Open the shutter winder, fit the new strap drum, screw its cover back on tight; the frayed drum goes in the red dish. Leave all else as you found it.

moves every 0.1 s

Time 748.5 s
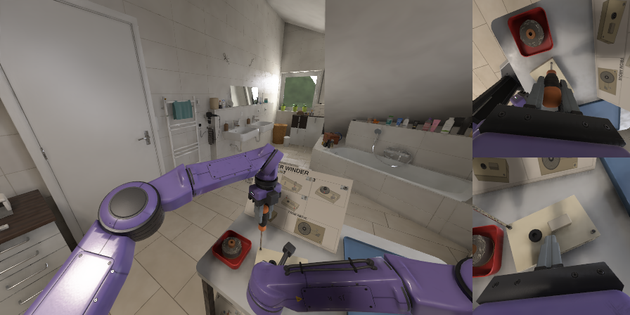C522 R537637335535573559586501448000e594568284 L523600357500600501592499540029e454553311

L501503503499580501500
L499503502500580500500
L500503502500580500500
L500503502500579500500
L502503503499579501500
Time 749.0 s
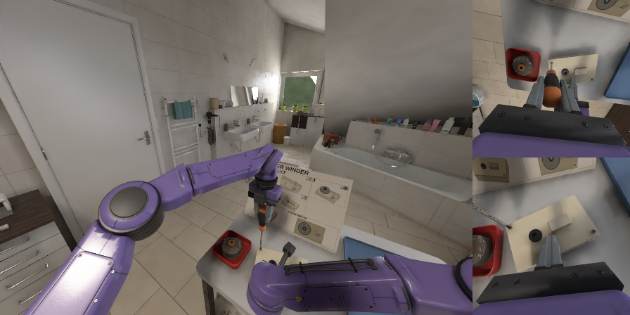C522 R537637335535573559586501448000e594568284 L523600357500600501577500436029e454553311

L502503503499579501500
L501503503499580500500
L501503502499580500500
L501503502499580500500
L501503501500579500500
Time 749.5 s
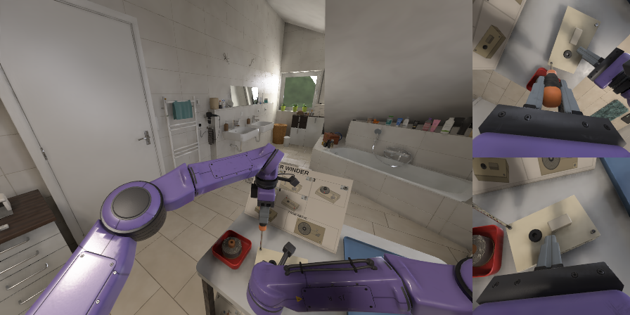C522 R537637335535573559586501448000e594568284 L524600357500600500477500403029e455553310

L501503501500579500500
L501503502499579500500
L501503502499580500500
L501503502499580500500
L500503500500576500500
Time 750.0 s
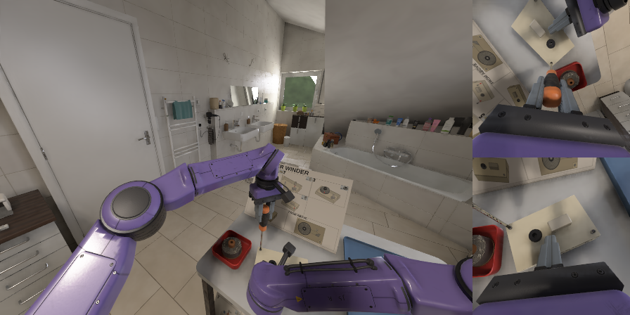C522 R537637335535573559586501448000e594568284 L524600357500600500406500466029e455552310

L500503500500555500500
hold
L502503502499512501500
hold
hold
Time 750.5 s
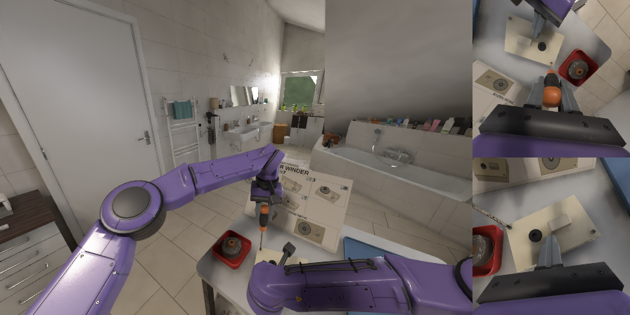C522 R537637335535573559586501448000e594568284 L524600357499600501401499514029e455552310

hold
hold
L499499502499495499500
L499496503499487499500
L500495503499466500500
L500496502500445500500
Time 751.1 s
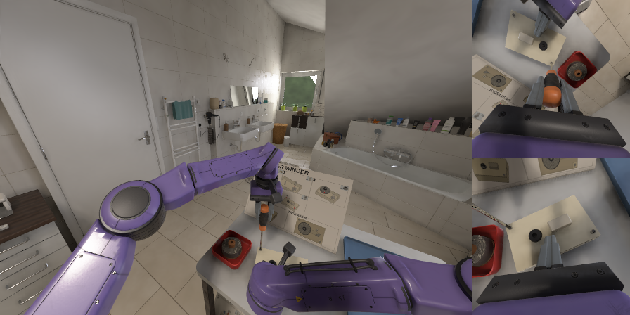C522 R537637335535573559586501448000e594568283 L524599357500600500400500501029e455552310

L501499502500429501500
L500501502500423500500
L500501502500421500500
L500501502500420500500
L500501502500420500500
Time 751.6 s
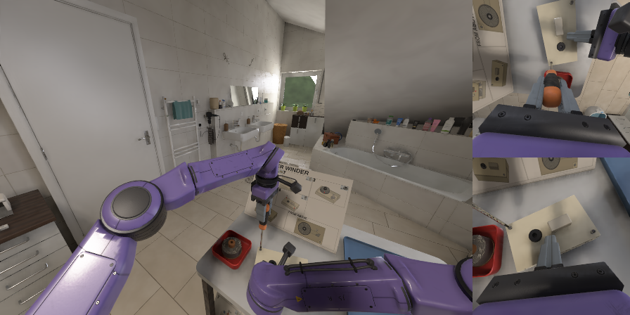C522 R537637335535573559586501448000e594568284 L524599357500600500449500414029e455552310

L500501502500420500500
L499501502500420500500
L499501502500420500500
L499501501500420500500
L500501501500421500500
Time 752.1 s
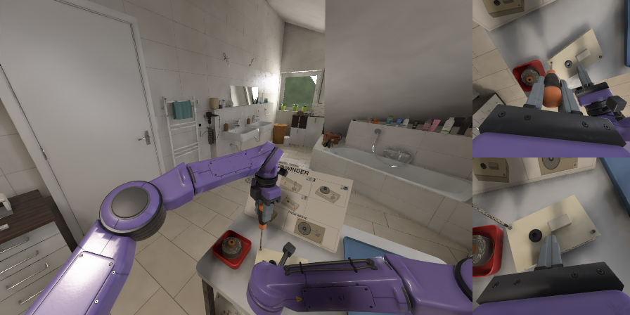C522 R537637335535573559586501448000e594568284 L523599357500600500555500417029e455553310

L500501500500420500500
L500501500500420500500
L500501500500420500500
L500501501500420500500
L500501502499420500500e502499500
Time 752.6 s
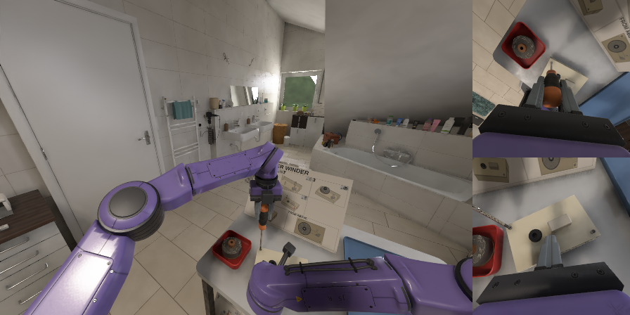C522 R537637335535573559586501448000e594568284 L523599357500600501600500502029e454553311

L501501502499420500500
L501501502499420500500
L502501501500422501500
L501502501500431500500
L501502501500443500500
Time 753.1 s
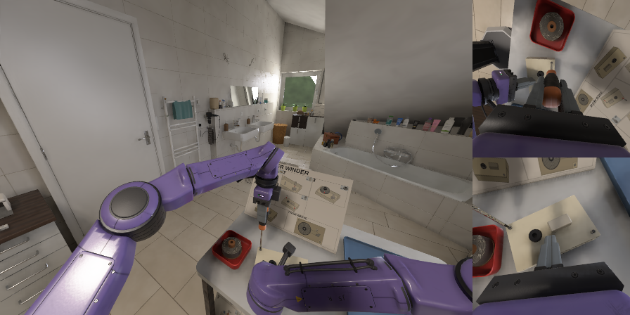C522 R536637335535573559586501448000e594568284 L524599357500600500533500594029e454553311

L501505501500463500500
L501507503499485500500
L500507503499518500500
L500505503499547500500
L499503501500567500500
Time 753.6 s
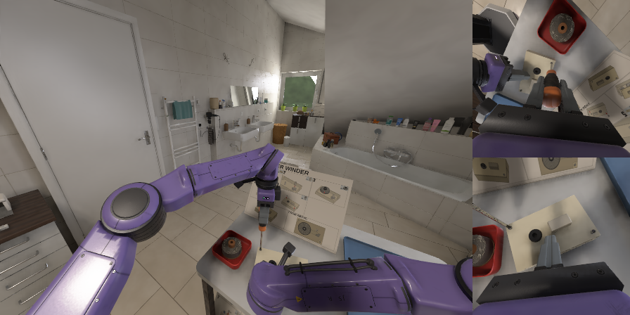C522 R536637335535573559586501448000e594568284 L524600357500600500522500598029e454554311

L500503501500575500500
L500503502500578500500
L500503503499578500500
L500503503499579500500
L500503502500579500500
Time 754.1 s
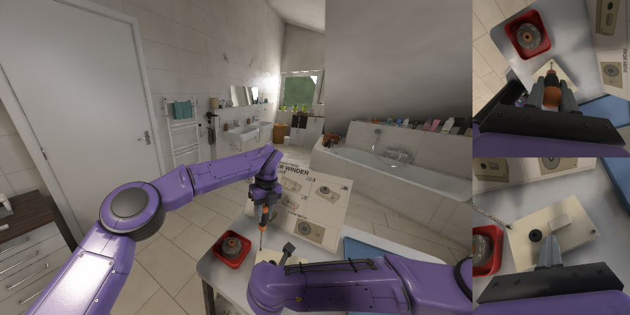C522 R536637335535573559586501448000e594568284 L523600357500600500596500528028e454553311

L500503502500579500500
L500503502500579500500
L500503504499578500500
L502503503499578501500
L502503502500578501500
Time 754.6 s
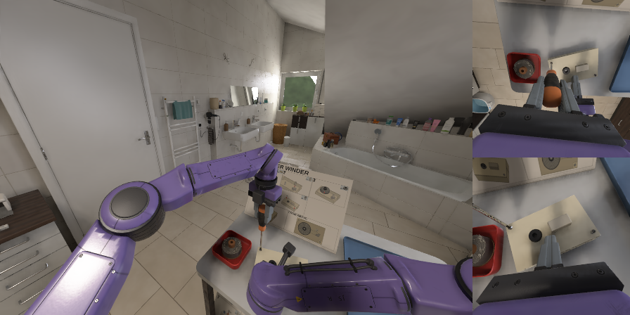C522 R536637335535573559586501448000e594568284 L523601357500600500569500428028e454553311

L501503502500579500500
L501503501500579500500
L501503502499579500500
L501503501500579500500
L501503503499579500500
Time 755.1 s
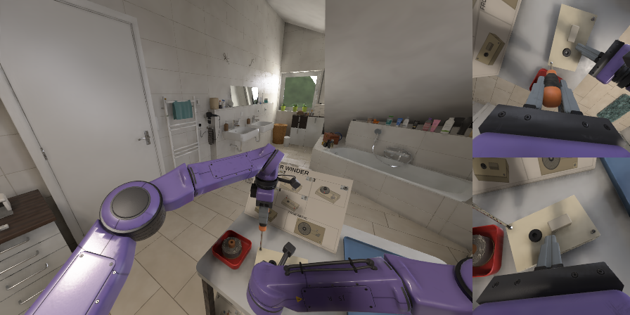C522 R537637335535573559586501448000e594568284 L524601357500600501467501406028e455553310

L501503502499579500500
L501503502499578500500
L501503501500578500500
L501503501500574500500
L500503501500555500500
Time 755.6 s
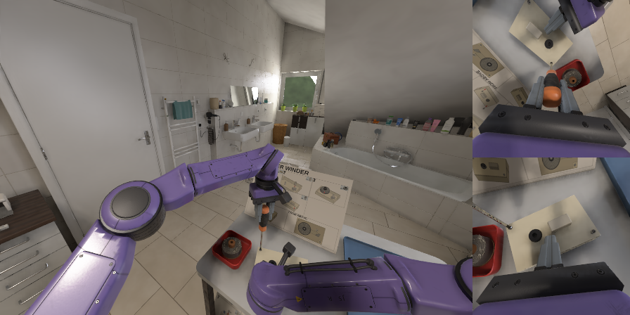C522 R537637335535573559586501448000e594568284 L524601357500600500401500485028e455552310

hold
hold
hold
hold
hold
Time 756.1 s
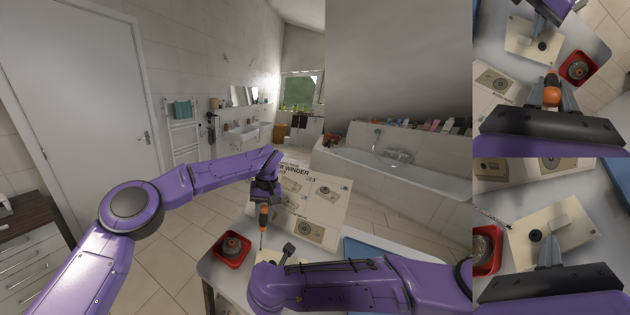C522 R536637335535573559586501448000e594568284 L524601357501600501401500512028e454552310

L502499503499495501500
L502496503499487501500
L501495501500466500500
L500496502500445500500
L499499502500429500500
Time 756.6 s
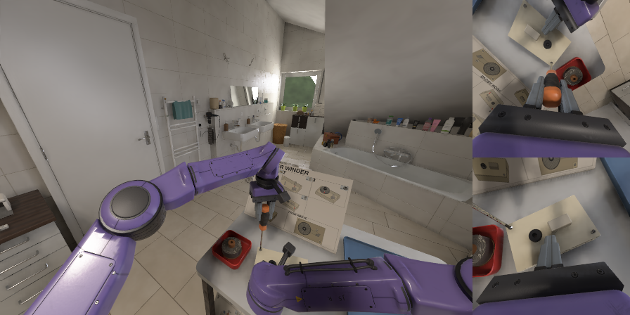C522 R536637335535573559586501448000e594568284 L524599357500600500401500483029e455552310

L500500503500423500500
L500501502500421500500
L500501502500421500500
L500501502500420500500
L500501502500420500500
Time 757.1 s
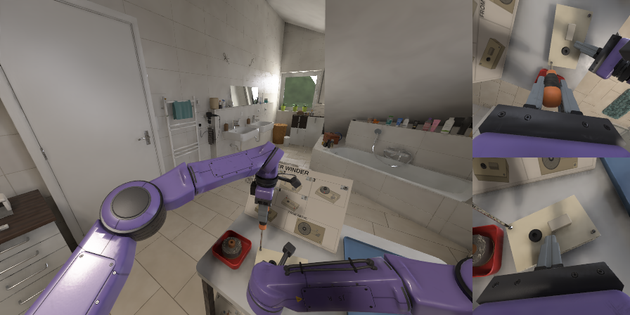C522 R536637335535573559586501448000e594568284 L524599357500600500481500402029e455552310

L500501502500420500500
L500501502500420500500
L499501501500420500500
L500501501500420500500
L500501501500420500500
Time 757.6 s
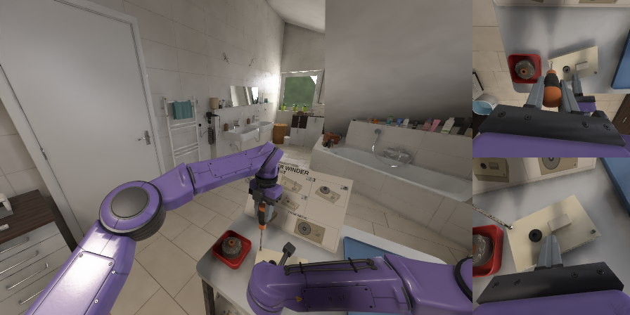C522 R536637335535573559586501448000e594568284 L523599357500600500580500440029e454553310

L500501501500420500500
L500501501500420500500e499498499
L500501501500420500500
L501501501500420500500
L501501500500420500500
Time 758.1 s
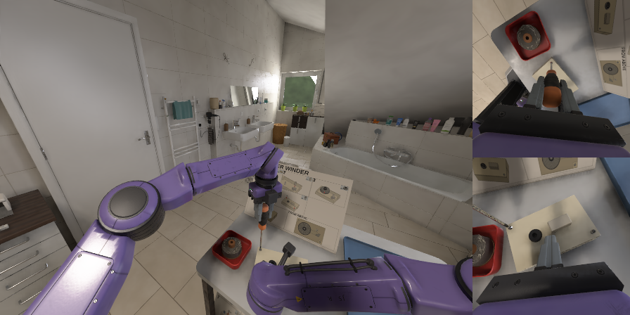C522 R536637335535573559586501448000e594568284 L523599357500600501588499547029e454552310

L501501501499420500500
L501501502499422500500
L501502503499431500500
L501503501500443500500
L501505501500463500500
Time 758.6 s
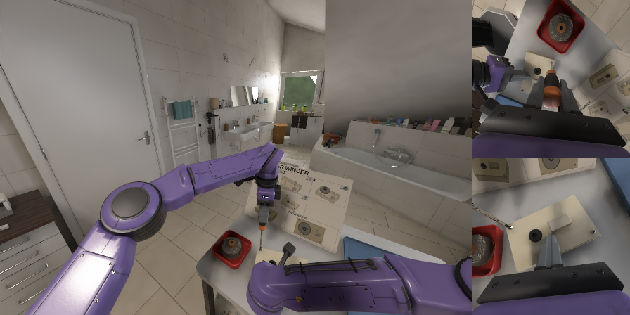C522 R536637335535573559586501448000e594568284 L524599357500600500511500599028e454553311

L501507501500485500500
L500507501500518500500
L500505502500547500500
L499503503499567500500
L501503502499576501500
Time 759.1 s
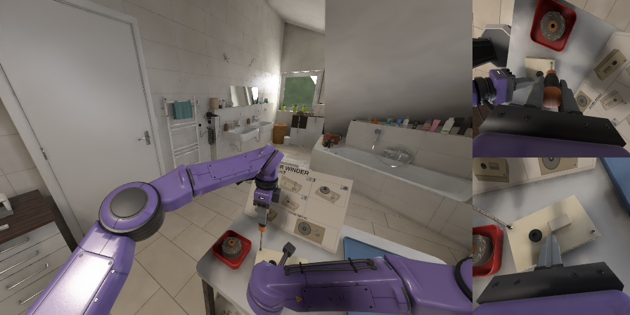C522 R537637335535573559586501448000e594568284 L524601357500600501539499592028e454554311

L501503503499579501500
L499503502500579500500
L500503503499579500500
L500503503499579500500
L500503502500580500500
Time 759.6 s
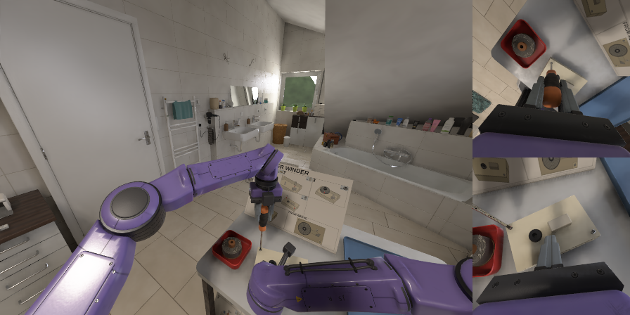C522 R537637335535573559586501448000e594568284 L523601357500600500600500497028e454553311

L500503502500580500500
L500503502500580500500
L501503504499579500500
L502503503499579501500
L501503504499579500500
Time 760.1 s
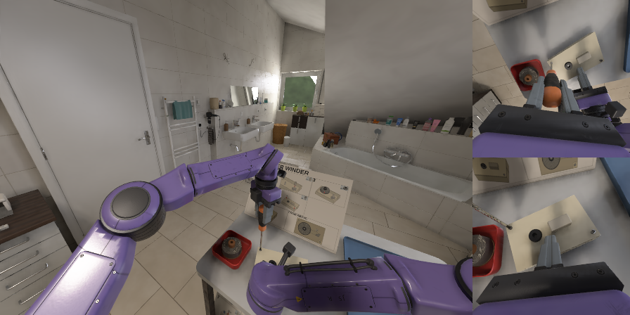C522 R536637335535573559586501448000e594568284 L523601357500600500542500409028e454553311

L501503502500580500500
L501503501500580500500
L501503501500580500500
L501503501500579500500
L501503502499579500500
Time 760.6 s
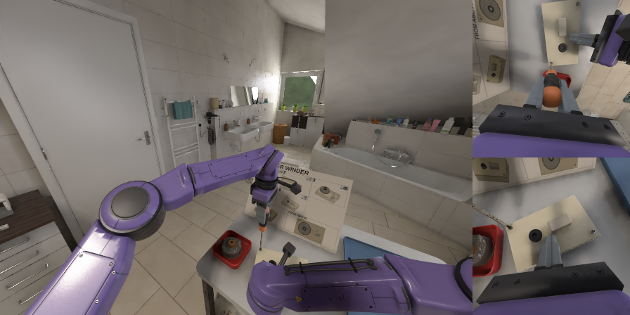C522 R536637335535573559586501448000e594568284 L524601357500600501438501422028e454553310

L501503502499579500500
L502503502499580501500
L501503501500576500500
L501503501500555500500
L501503501500531500500
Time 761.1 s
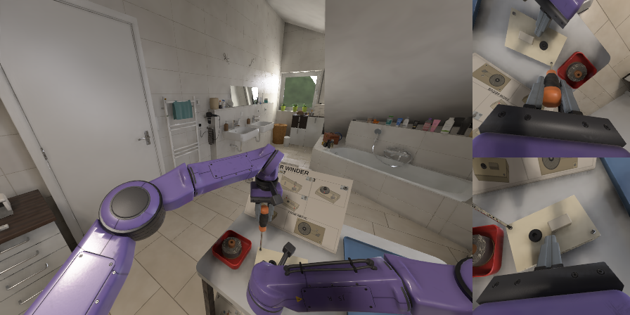C522 R536637335535573559586501448000e594568284 L524601357500600501400500508028e455552310

L501503501
hold
hold
hold
L500499502499496500500
L500496503499487500500
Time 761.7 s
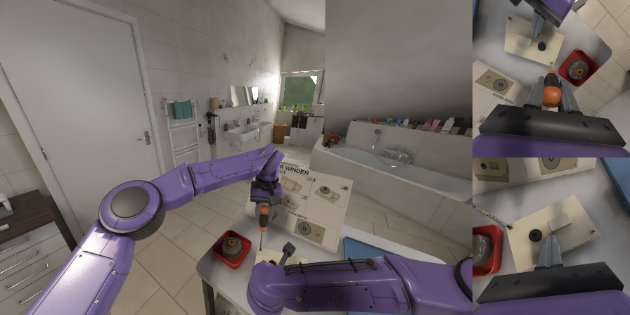C522 R536637335535573559586501448000e594568284 L524601357500600501401500513028e455552310

L500495503499466500500
L501497502500445500500
L500499502500429500500
L500500503500423500500
L500501503500421500500
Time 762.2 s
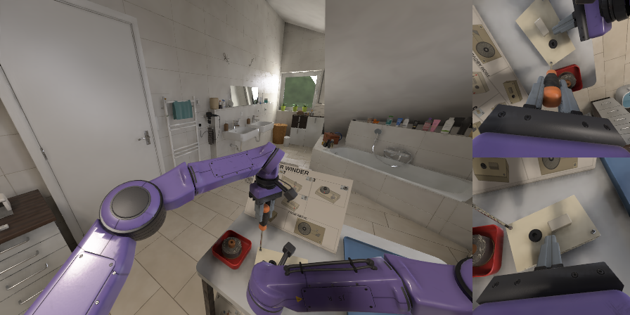C522 R536637335535573559586501448000e594568284 L524599357500600500417500445028e455552310

L500501502500421500500
L500501502500420500500
L498501501500420499500
L500501502500420500500
L500501502500420500500
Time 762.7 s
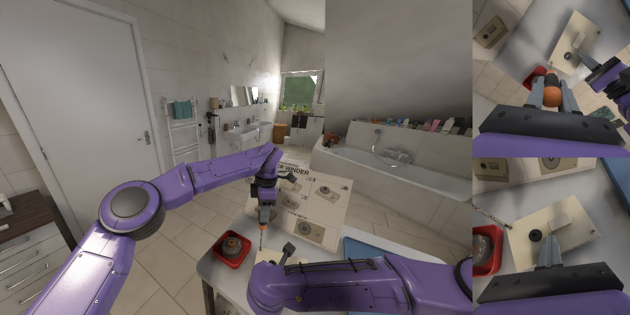C522 R536637335535573559586501448000e594568284 L523599357500600500513500401028e454552310

L500501501500420500500
L500501501500420500500
L500501501500420500500
L500501500500420500500
L500501500500420500500e500498500
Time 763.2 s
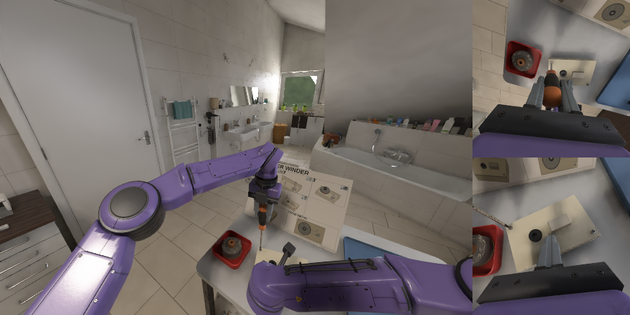C522 R537637335535573559586501448000e594568284 L523599357500600500591500459028e454553311

L500501501500421500500
L501501501500420500500
L501501502499420500500
L501501502499420500500
L501501503499422500500
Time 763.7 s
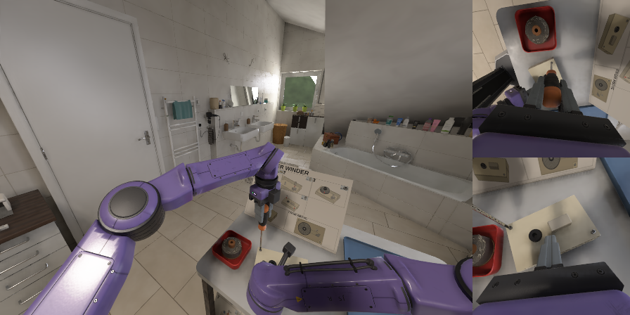C522 R536637335535573559586501448000e594568284 L523599357500600500577500564028e454553311

L501502501500431500500
L501503501500443500500
L501505501500463500500
L501507502
L501507502
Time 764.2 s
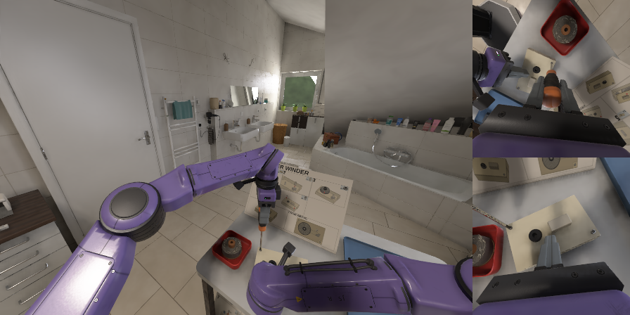C522 R536637335535573559586501448000e594568284 L524600357500600500503500600028e454554311

hold
hold
hold
L500503502499524500500
L499503502499549500500
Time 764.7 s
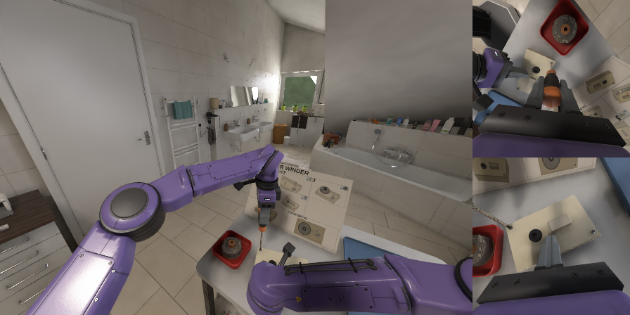C522 R536637335535573559586501448000e594568284 L524601357500600501512499599028e454554311

L499503502499570500500
L501503502499578501500
L500503501500579501500
L500503501500580501500
L499503503499580500500
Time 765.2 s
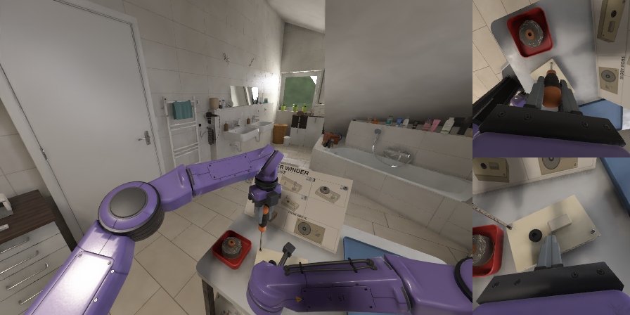C522 R536637335535573559586501448000e594568284 L523601357500600501593499538028e453553311

L499503503499580500500
L501503503499580501500
L501503502500580501500
L501503502500580501500
L500503503499580500500
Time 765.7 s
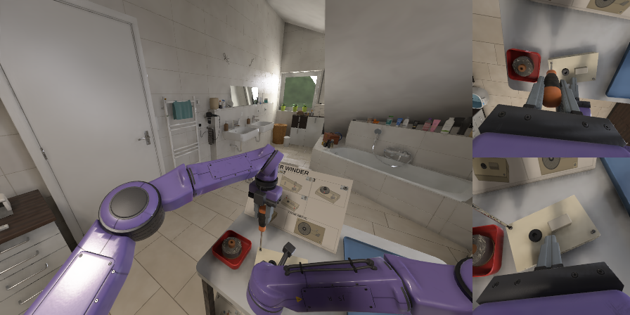C522 R536637335535573559586501448000e594568284 L523601357500600501575501434028e454553311

L500503503499580500500
L500503503499580500500
L502503501500580501500
L502503501500580501500
L502503501500580501500
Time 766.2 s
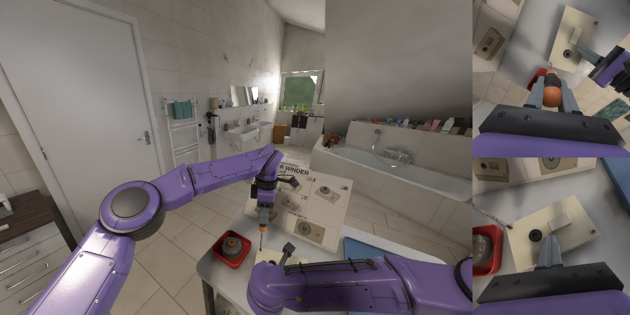C522 R536637335535573559586501448000e594568284 L524601357500600501474501403028e454553310

L500503502499580500500
L500503502499580500500
L500503502499580500500
L502503500500580501500
L502503501500577501500
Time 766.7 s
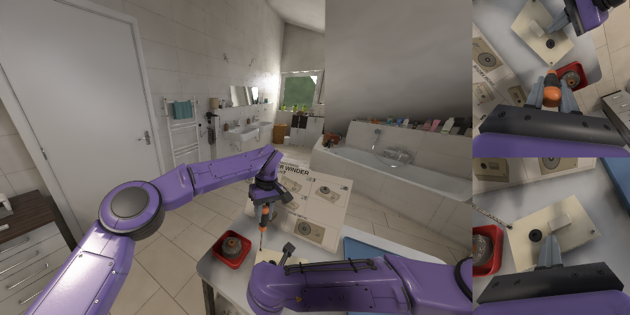C522 R536637335535573559586501448000e594568284 L524601357501600500405501468028e454553310

L501503501500557501500
hold
hold
hold
L501503501
hold
